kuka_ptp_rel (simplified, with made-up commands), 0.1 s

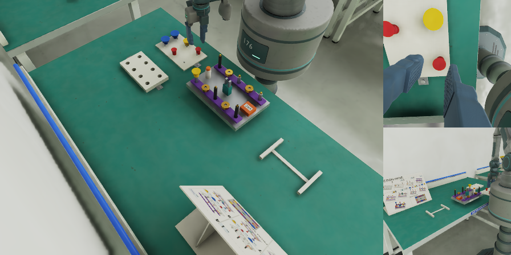R joints 35 34 144 -3 1 -103, 287 -181 898, 0 0 -100, -95 33 0, 36. Torso joints 281. Base. Camera 872 548 1652, -31 -45 -84, -79 61 -3

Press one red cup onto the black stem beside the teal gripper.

PTP_REL {A1 0.00, A2 0.49, A3 -0.11, A4 -0.32, A5 -0.38, A6 0.32}
